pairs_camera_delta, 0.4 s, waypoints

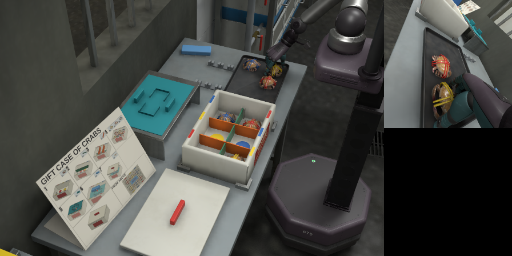R 395 -281 2357, -6 67 74, -83 38 -41, 66, tips 15 -9 124, 15 100 125, 6 43 74, -10 40 66, -21 39 59. Base. Camera 1429, 0 -73 -69

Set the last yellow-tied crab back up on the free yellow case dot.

position x=+0 y=+0 z=+0 grip=-23 thumb thumb_x=-1 thumb_y=+5 thumb_z=+1 index index_x=+0 index_y=-2 index_z=+1 middle middle_x=+0 middle_y=+0 middle_z=-1 ring ring_x=+0 ring_y=+0 ring_z=-1 little little_x=+0 little_y=+0 little_z=+0 | base forward=+0 left=+0 turn_left=+0.0
